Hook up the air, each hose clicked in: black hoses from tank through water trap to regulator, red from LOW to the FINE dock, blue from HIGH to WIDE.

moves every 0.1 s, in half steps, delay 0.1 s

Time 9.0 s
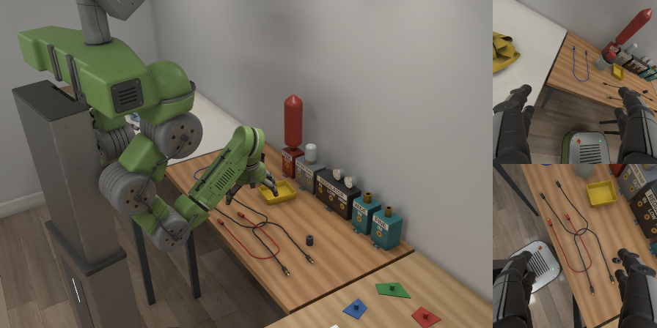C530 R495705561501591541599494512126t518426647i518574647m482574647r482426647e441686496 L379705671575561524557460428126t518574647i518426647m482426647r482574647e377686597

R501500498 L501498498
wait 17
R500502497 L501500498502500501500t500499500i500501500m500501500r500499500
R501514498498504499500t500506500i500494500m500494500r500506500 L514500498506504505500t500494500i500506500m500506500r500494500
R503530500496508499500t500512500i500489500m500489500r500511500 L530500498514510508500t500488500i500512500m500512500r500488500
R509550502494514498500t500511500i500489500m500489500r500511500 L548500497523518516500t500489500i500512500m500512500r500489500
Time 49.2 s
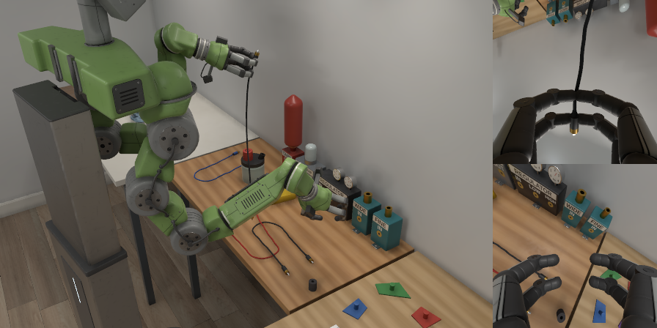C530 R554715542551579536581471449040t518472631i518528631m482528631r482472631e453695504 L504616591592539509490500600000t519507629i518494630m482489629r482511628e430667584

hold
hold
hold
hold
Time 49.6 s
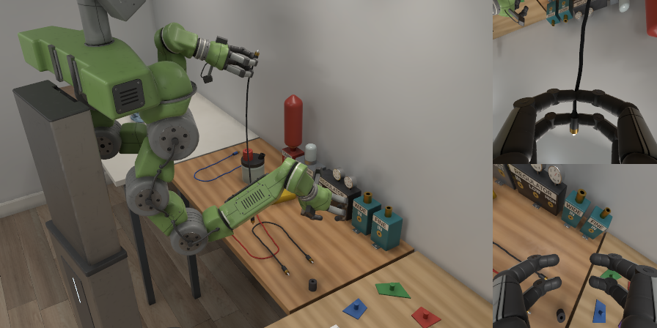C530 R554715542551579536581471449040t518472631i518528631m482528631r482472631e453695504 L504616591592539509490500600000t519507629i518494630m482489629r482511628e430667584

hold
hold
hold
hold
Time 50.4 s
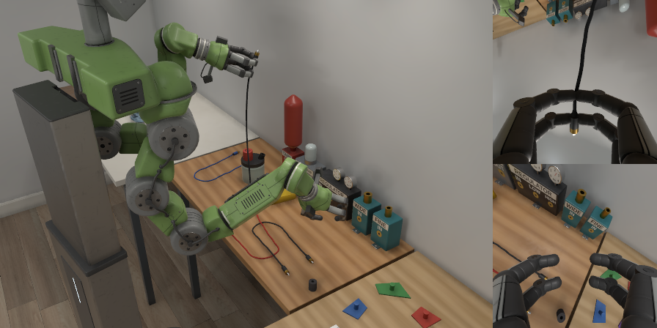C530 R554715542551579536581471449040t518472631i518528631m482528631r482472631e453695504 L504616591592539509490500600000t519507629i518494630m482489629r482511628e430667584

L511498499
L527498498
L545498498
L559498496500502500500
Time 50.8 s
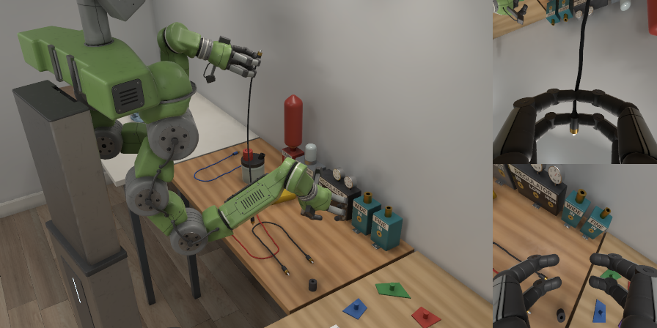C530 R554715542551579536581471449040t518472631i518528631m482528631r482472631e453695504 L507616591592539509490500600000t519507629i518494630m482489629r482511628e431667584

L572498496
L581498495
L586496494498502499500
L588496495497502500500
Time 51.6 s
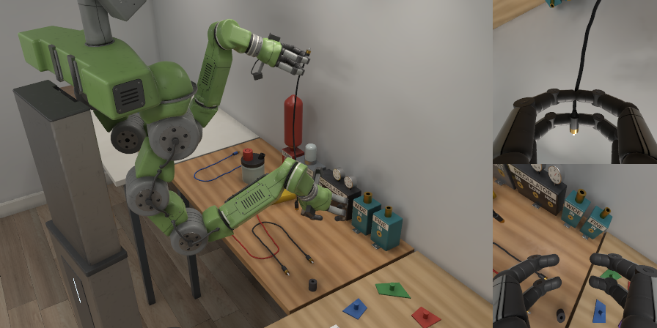C530 R554715542551579536581471449040t518472631i518528631m482528631r482472631e453695504 L542616590591541507492501600000t519507629i518494630m482489629r482511628e450659583

L573526501498500503500
L555550505496500505500
L524570509497498508500
L493582512497496510500
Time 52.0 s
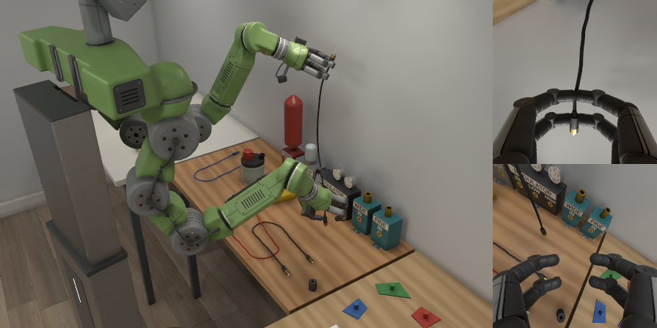C530 R554715542550579536581471449040t518472631i518528631m482528631r482472631e452695504 L559622589590544505492504600000t519507629i518494630m482489629r482511628e456656584

L473586515497496510500
L462586516497496510500
L451588520496494512500
L442590525494492513500
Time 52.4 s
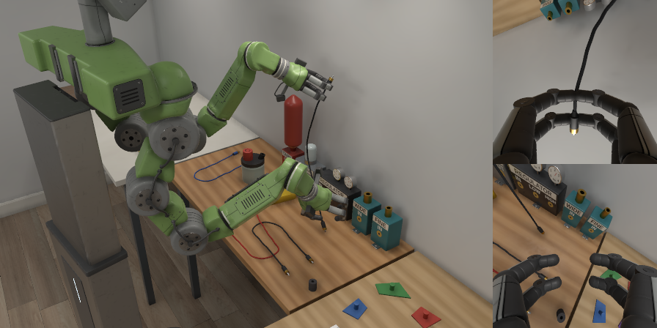C530 R554715542550579536581471449040t518472631i518528631m482528631r482472631e452695504 L555641592586551507489505599000t519507629i518494630m482489629r482511628e450666585

L432590531493490515500
L423590533493488515500
L417588537495488516500
L416586538495488516500
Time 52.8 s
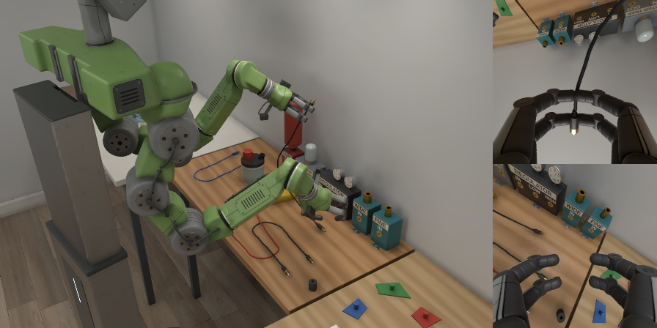C530 R554715542550579536581471449040t518472631i518528631m482528631r482472631e453695504 L541661598580559510482509598000t519507629i518494630m482489629r482511628e437678586

L415588537495488516500
L415592537495486516500
L419594538493486515500
L424596534494486513500
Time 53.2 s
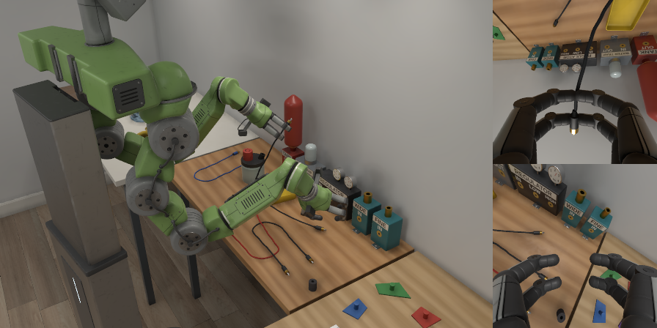C530 R554715542550579536581471449040t518472631i518528631m482528631r482472631e453695504 L523681606572568514472510595000t519507629i518494630m482489629r482511628e421688586

L430598531494486511500
L434600529494486511500
L443592524495486509500
L451582520495486506500
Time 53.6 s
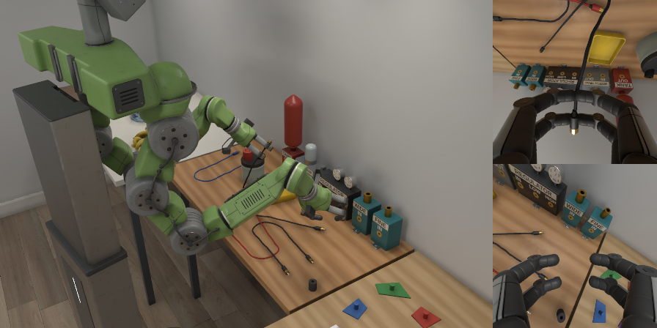C530 R554715542550579536581471449040t518472631i518528631m482528631r482472631e453695504 L508702613564575517461512591000t519507629i518494630m482489629r482511628e404696585

L462568516496490505500
L470558512498492503500
L478542508498494503500
L483528505499494502500
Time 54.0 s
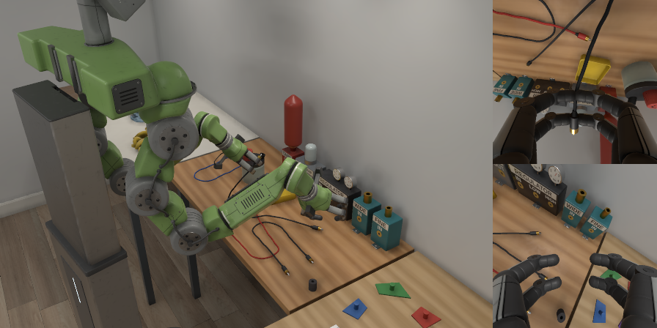C530 R554715542551579536581471449040t518472631i518528631m482528631r482472631e453695504 L499718617560577520454513588000t519507629i518494630m482489629r482511628e394699582

L490514503
hold
L497498500
hold
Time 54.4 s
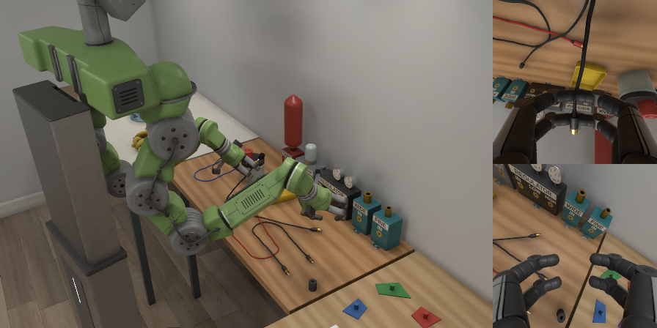C530 R554715542551579536581471449040t518472631i518528631m482528631r482472631e453695504 L497722617559578521451513586000t519507629i518494630m482489629r482511628e392700581

hold
hold
hold
hold
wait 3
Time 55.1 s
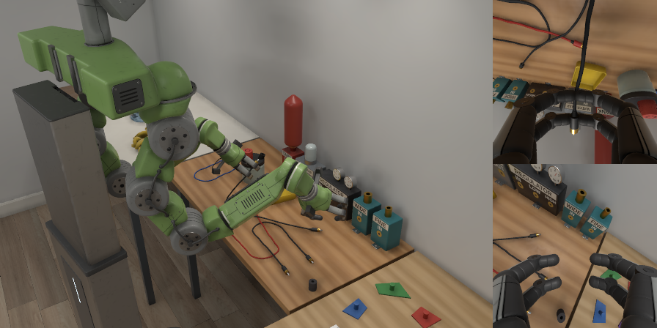C530 R554715542551579536581471449040t518472631i518528631m482528631r482472631e453695504 L497722618559578521451513586000t519507629i518494630m482489629r482511628e392700581

hold
hold
hold
hold
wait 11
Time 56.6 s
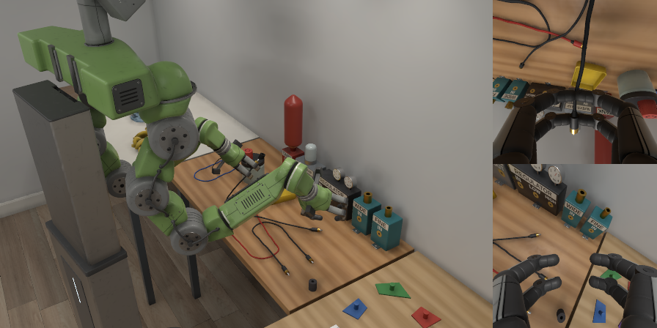C530 R554715542551579536581471449040t518472631i518528631m482528631r482472631e453695504 L497722618559578521451513586000t519507629i518494630m482489629r482511628e392700581

hold
hold
hold
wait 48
R497516500495492496500
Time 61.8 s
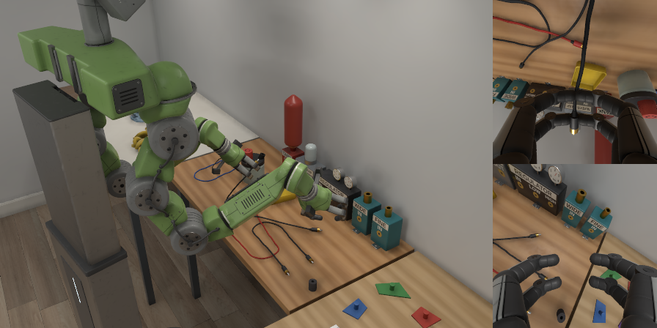C530 R554715542551579536581471449040t518472631i518528631m482528631r482472631e453695504 L497722618559578521451513586000t519507629i518494630m482489629r482511628e392700581

R498534503492484491500
R495554506486476486500
R493566512481468482500
R491572521478458480500
